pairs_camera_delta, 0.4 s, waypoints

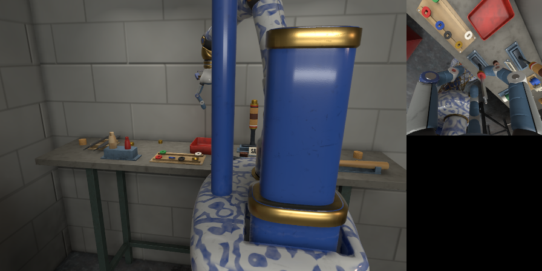R 34 -123 1098, 2 96 28, 99 -6 14, 44, tips 0 -31 146, 26 15 146, -26 15 147. Base. Camera 431, -1 -96 -28

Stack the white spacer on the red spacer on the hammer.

position x=-30 y=+43 z=+33 rotation rx=+0.4 ry=+16.6 rz=+5.1 grip=+1 thumb thumb_x=+0 thumb_y=+0 thumb_z=+0 index index_x=+0 index_y=+0 index_z=+0 middle middle_x=+0 middle_y=+0 middle_z=+0 | base forward=+0 left=+0 turn_left=+0.0
